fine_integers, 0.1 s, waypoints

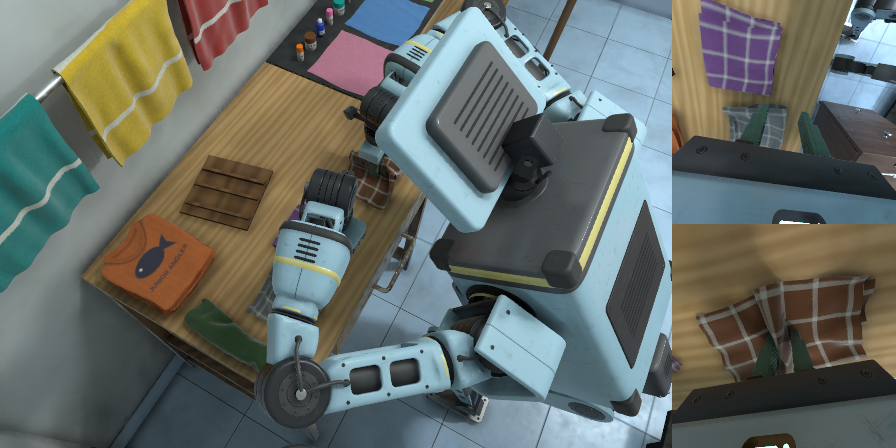R 469 -78 814, 0 0 -100, 4 -100 0, 20. L 418 200 915, 1 0 -100, -100 0 -1, 42. Base. Camera 180 563 1811, 26 -40 -88, -86 -51 -2
46905,-7846,81391,31374,611,49,1956,41809,20050,91458,-22129,22236,-63,4243,0,0,0

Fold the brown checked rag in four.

46901,-7907,80988,31350,601,-9,1460,41954,20115,91339,-22168,22226,-235,4243,-9,39,-3
